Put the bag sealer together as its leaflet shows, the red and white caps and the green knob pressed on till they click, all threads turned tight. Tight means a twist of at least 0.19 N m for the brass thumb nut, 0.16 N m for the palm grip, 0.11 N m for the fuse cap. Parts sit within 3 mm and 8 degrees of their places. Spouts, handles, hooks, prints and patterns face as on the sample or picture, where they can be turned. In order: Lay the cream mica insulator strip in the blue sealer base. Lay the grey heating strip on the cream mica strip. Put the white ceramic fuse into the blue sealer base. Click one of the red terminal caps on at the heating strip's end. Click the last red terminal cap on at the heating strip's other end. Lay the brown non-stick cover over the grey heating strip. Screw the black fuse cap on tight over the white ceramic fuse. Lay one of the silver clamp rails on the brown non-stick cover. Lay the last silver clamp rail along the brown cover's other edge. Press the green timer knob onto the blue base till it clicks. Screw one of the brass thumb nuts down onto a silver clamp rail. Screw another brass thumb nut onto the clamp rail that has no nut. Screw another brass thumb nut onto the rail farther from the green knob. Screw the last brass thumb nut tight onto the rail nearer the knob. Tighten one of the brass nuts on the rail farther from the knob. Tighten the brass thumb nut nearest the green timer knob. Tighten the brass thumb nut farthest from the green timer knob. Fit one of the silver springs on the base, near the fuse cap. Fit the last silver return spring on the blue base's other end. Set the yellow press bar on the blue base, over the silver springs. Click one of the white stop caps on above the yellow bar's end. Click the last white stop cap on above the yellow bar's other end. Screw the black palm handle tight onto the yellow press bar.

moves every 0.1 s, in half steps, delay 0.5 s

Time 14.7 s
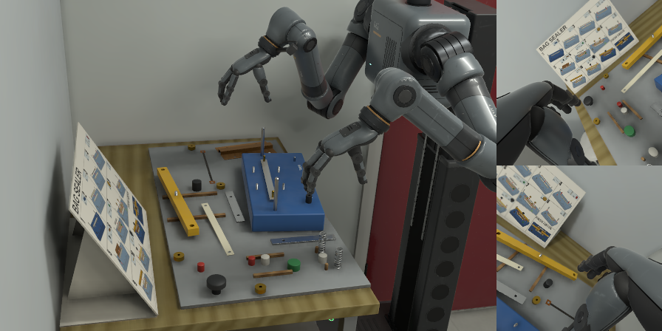C526 R504644649499600499401499484096t517487622i529606624m506607625r482607621e565663700 L549647538500600500599501516096t517513622i529394623m506393625r482393621e645649561

hold
R500494500 L500494500
R500480500e500482500 L500480500e500482500
R500464500e500464500 L500464500e500464500
R502454501e498456499 L500454500e498456499
R501450503e497456497 L501450503e497456497
R499454502e497456497 L502452501e499456497
R500466500e503462503 L500464500e503460503
R500480500e507472508 L500482500e506470507
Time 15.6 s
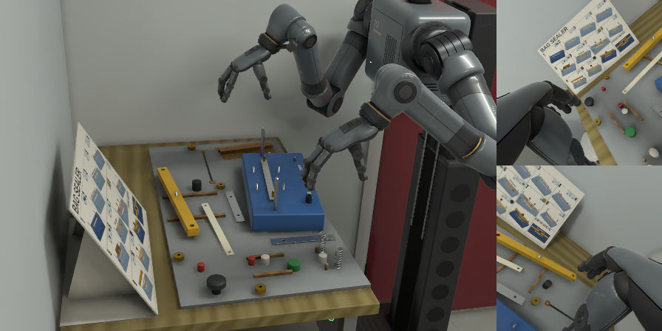C526 R504641649499600499401499484096t517487622i529606624m506607625r482607621e564661700 L549644538499600500599501516096t517513622i529394623m506393625r482393621e644647561

hold
hold
hold
L498498499
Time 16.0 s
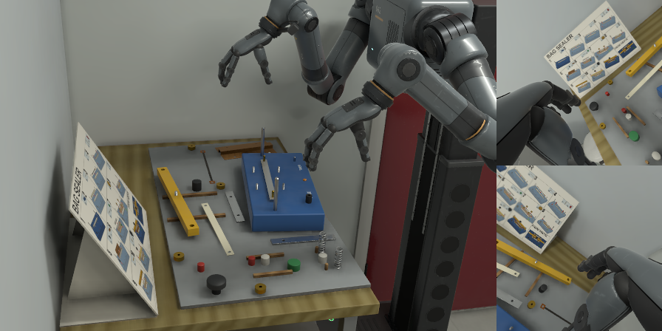C526 R504630649499600499401499484096t517487622i529606624m506607625r482607621e564649700 L549632538499600500599501516096t517513622i529394623m506393625r482393621e644635561

hold
B495500504
B484500515
B469499529
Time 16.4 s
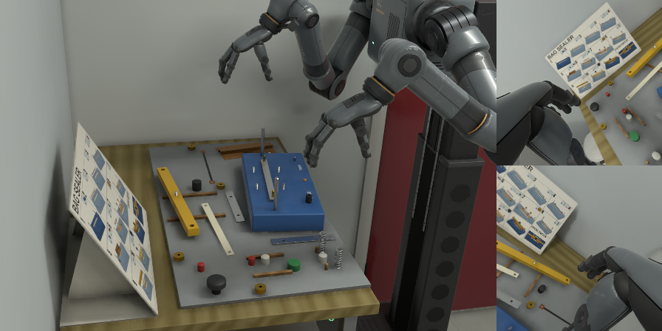C526 R504629649499600499401499484096t517487622i529606623m506607625r482607621e565648700 L549632539500600500599500516096t517513622i529394623m506393625r482393621e645634562

R514494498 L515496500 B456498542
B447498549
B444497550
B447498547
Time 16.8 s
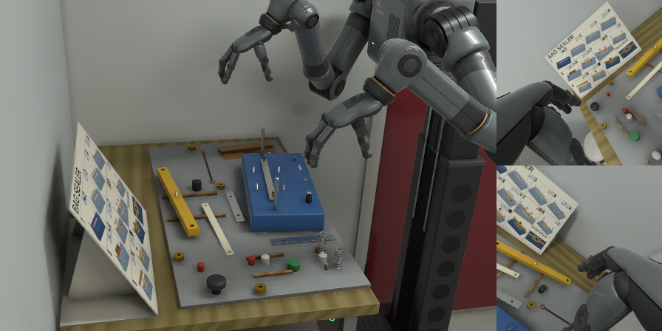C526 R505630648500600499402500482096t517487622i529606623m506607625r482607621e567648700 L552632538500600500598500517096t517513622i529394623m506393625r482393621e649634562

B455498538
B467499527
B483500515
R489504500 L488502497 B496500504
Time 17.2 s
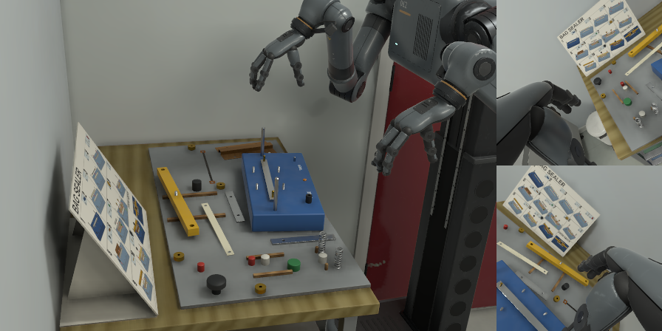C526 R529629637499600500404499471096t517487622i529606623m506607625r482607621e580648697 L589632533500600500596500529096t517513622i529394623m506393625r482393621e675634568

B503500505
B506500512
B508500522
R505498498 B510500530
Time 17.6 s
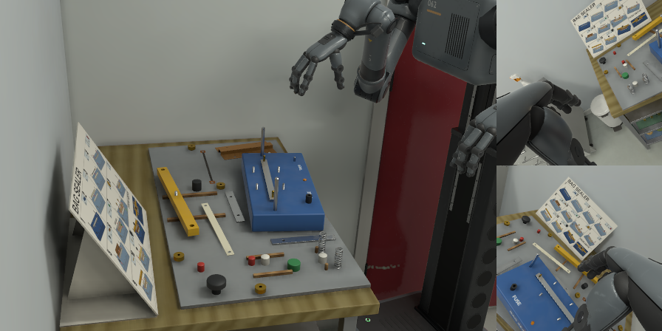C526 R552628631499600499408499460096t517487622i529606623m506607625r482607621e597648695 L623631535499600499592501540096t517513622i529394623m506393625r482393621e709634581

L507500499 B513500537
L503502497 B515500542
B518501547
R496502498 B520501553
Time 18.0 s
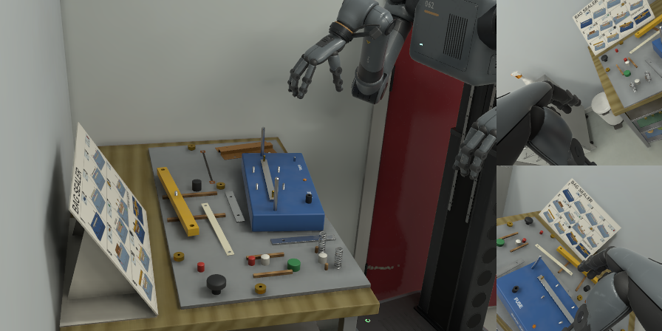C526 R549629626500600499410500457096t517487622i529606623m506607625r482607621e595648692 L623632532500600500590500543096t517513622i529394623m506393625r482393621e710634581

B522501557
B523501562
R504498500 L504500500 B525501568
B527502573
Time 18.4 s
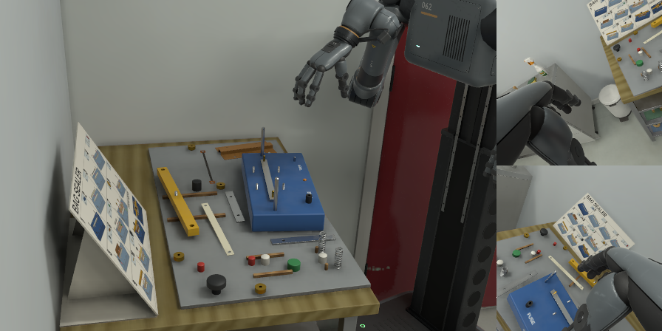C526 R552629612500600499415499448096t517487622i529606623m506607625r482607621e590648684 L636632526500600499585501552096t517513622i529394623m506393625r482393621e714634583

B528502576
B529502578
R501500498 B530502580
B531503583
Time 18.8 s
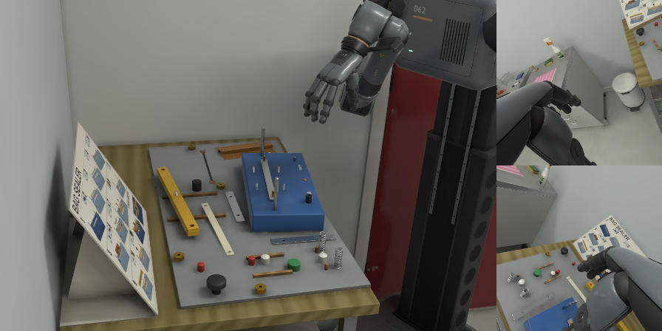C526 R557629588500600499425499434096t517487622i529606623m506607625r482607621e582648667 L654632519500600499575501566096t517513622i529394623m506393625r482393621e722634589

B531503584
B531503584
B531503582
B531503582
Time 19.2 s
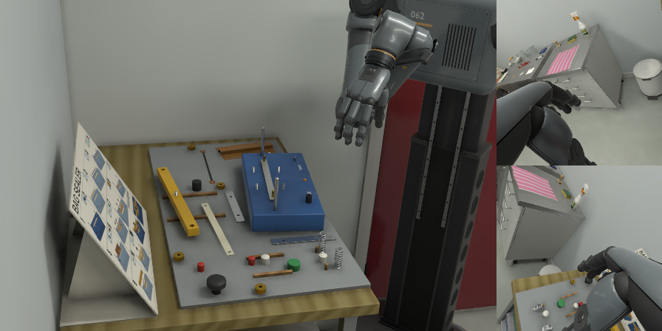C526 R570629559500600499443499418096t517487622i529606623m506607625r482607621e576648642 L681632515500600499558501582096t517513622i529394623m506393625r482393621e730634598

B531503580
B530503578
B529503575
B528503572
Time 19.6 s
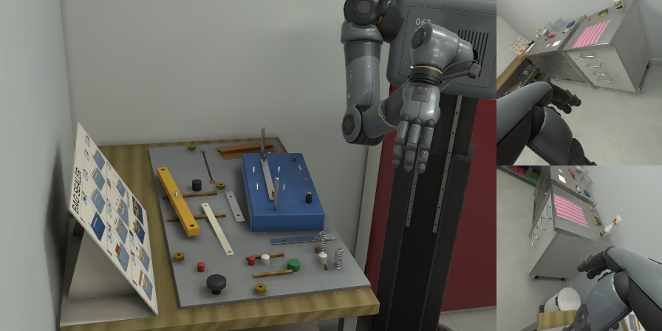C526 R593629532500600499466499406096t517487622i529606623m506607625r482607621e577648614 L711632517500600499535501594096t517513622i529394623m506393625r482393621e737634610

B527502568
B525502564
B523502561
B521502557
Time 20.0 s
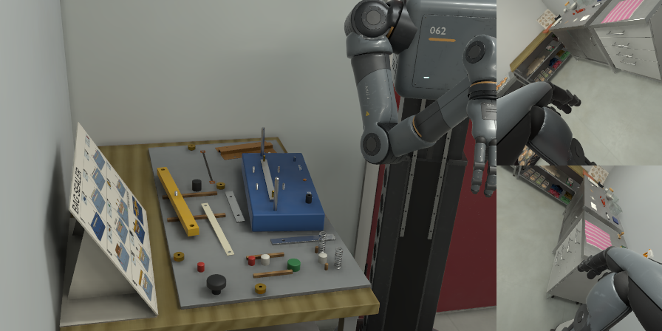C526 R620629512500600499490499400096t517487622i529606623m506607625r482607621e585648587 L738632527500600499510500599096t517513622i529394623m506393625r482393621e740634624

B520502551
L500498500 B517502545
R497500501 B515502539
B513501533
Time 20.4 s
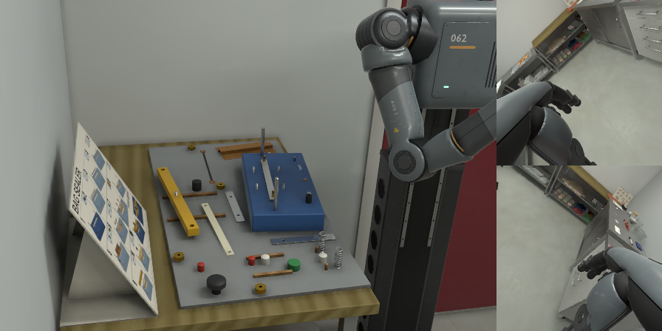C526 R649629499500600500514499401096t517487622i529606623m506607625r482607621e600648562 L761632542500600500487500599096t517513622i529394623m506393625r482393621e740634638

B510501527
R498498499 B507501521
R497498501 L497500501 B505501516
R497498501 L498500499 B502501509
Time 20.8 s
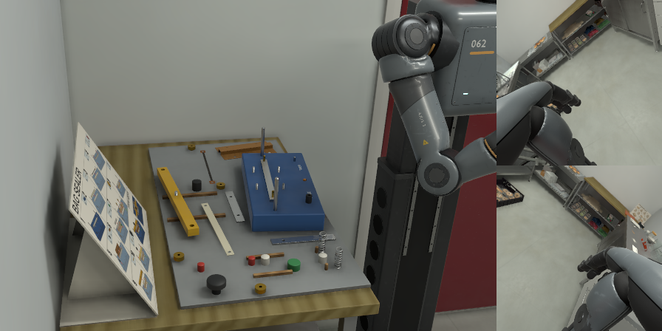C526 R667629495500600500526499404096t517487622i529606623m506607625r482607621e608648552 L772632552500600500474501597096t517513622i529394623m506393625r482393621e739634644

R497500501 B500501502
B500501497
L497498501 B500501492
B500501485
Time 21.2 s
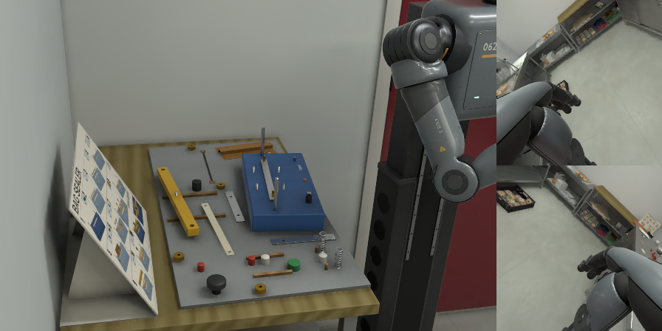C526 R677629494501600500534499406096t517487622i529606623m506607625r482607621e615648545 L778632558500600500467501594096t517513622i529394623m506393625r482393621e738634648

B500501480
R498500499 L499500497 B500501475
B500501470
R498500499 B500501466
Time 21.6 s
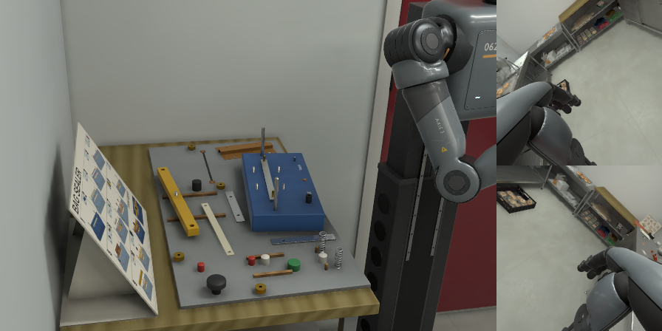C526 R677629494501600499534499406096t517487622i529606623m506607625r482607621e616648545 L778632558500600499467501594096t517513622i529394623m506393625r482393621e738634648

R498500499 B500501462
R498500499 B500501458
L498500499 B500501453
B500501449
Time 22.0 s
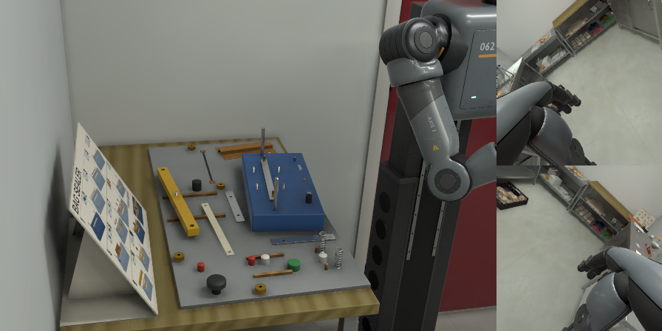C526 R667629491501600499526499403096t517487622i529606623m506607625r482607621e610648547 L773632547500600499474501597096t517513622i529394623m506393625r482393621e740634640

L498498499 B500501445
L498498499 B500501441
B500501438
B500501435
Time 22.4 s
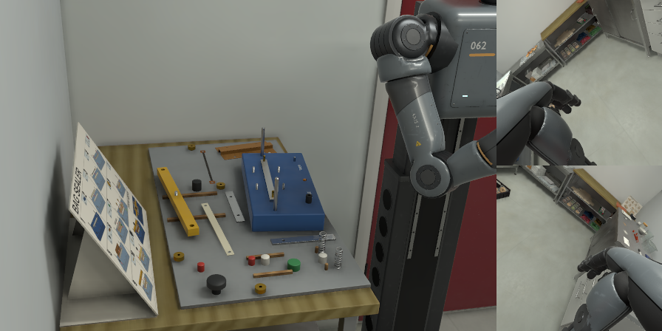C526 R651629488500600499513499401096t517487622i529606623m506607625r482607621e602648551 L763632530500600499487501599096t517513622i529394623m506393625r482393621e743634626

R497500501 B500501432
B500501428
B500501426
B500501424
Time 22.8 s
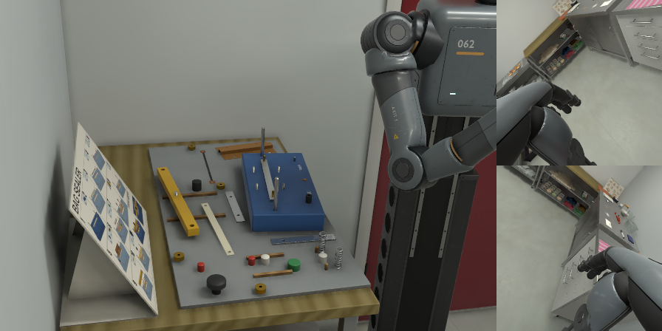C526 R629629487500600499495499400096t517487622i529606623m506607625r482607621e591648558 L746632509500600499505501600096t517513622i529394623m506393625r482393621e744634607

B500501421
B501502419
L497500501 B501502418
B500502417
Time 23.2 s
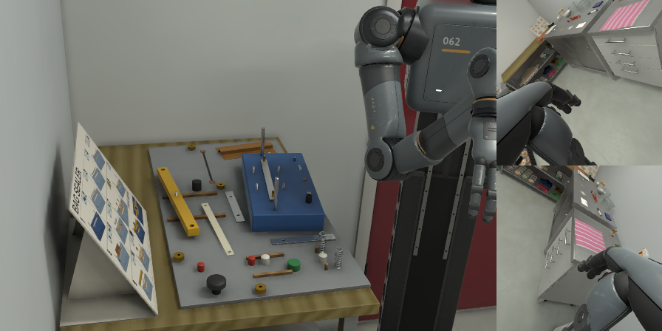C526 R605629491500600499477499403096t517487622i529606623m506607625r482607621e583648566 L725632490500600499523501597096t517513622i529394623m506393625r482393621e742634590

B500502415
R499498502 B501502415
B501502415
B500502414
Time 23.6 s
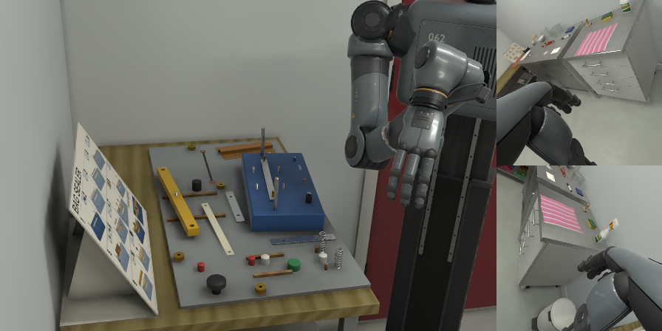C526 R577629502500600499454499411096t517487622i529606623m506607625r482607621e574648580 L693632472500600499546500589096t517513622i529394623m506393625r482393621e733633565

B500502414
B501502415
B502502416
B502502416
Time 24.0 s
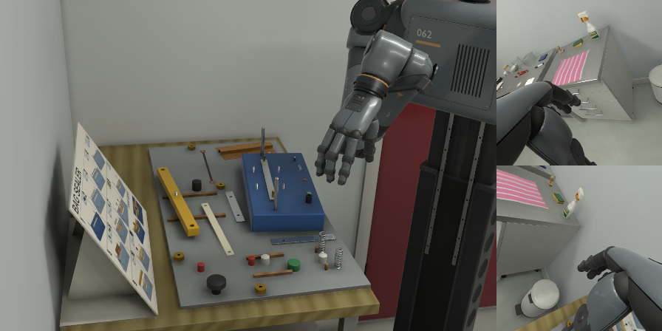C526 R551629521500600499433499426096t517487622i529606623m506607625r482607621e568648597 L655632462500600500567500574096t517513622i529394623m506393625r482393621e718634542

B501503417
B501503419
L502498501 B502503423
B502503425
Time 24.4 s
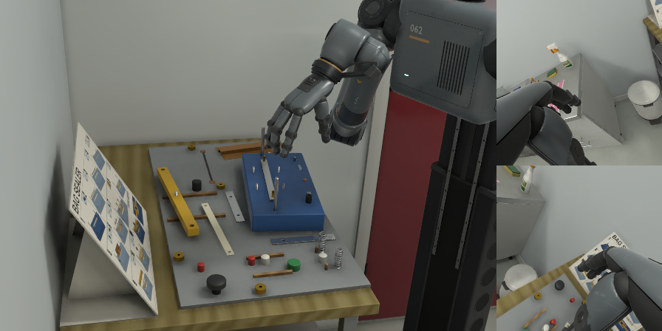C526 R530629547500600499416499446096t517487622i529606623m506607625r482607621e566648616 L615632463500600500584500554096t517513622i529394623m506393625r482393621e697634523

B502503425
B501503427
R500500500 B501503431
B501503434
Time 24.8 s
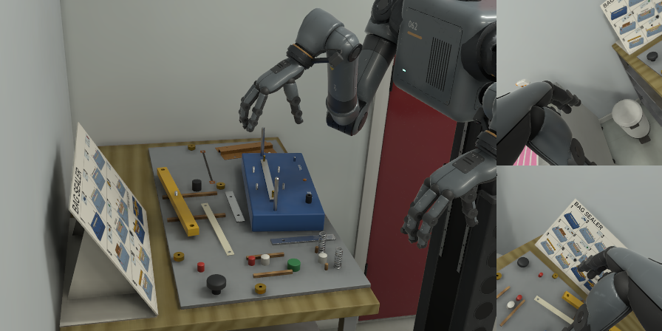C526 R517629576500600499405499469096t517487622i529606623m506607625r482607621e570648634 L578632473500600500595500531096t517513622i529394623m506393625r482393621e673634511

B501503438
B501504441
B500504445
L501500498 B500504448
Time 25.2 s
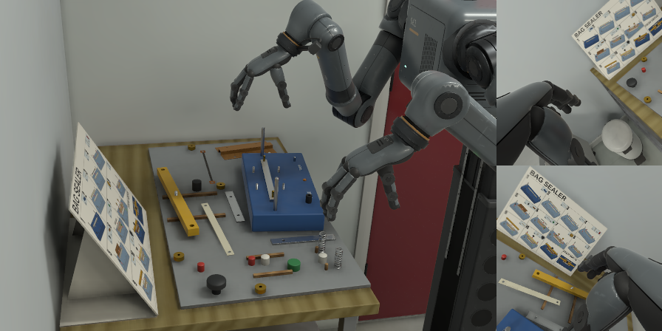C526 R512629604499600500400499491096t517487622i529606623m506607625r482607621e576648648 L548632490500600500600500509096t517513622i529394623m506393625r482393621e649633505

B500504452
B500504457
R501500498 B500504461
B500504466
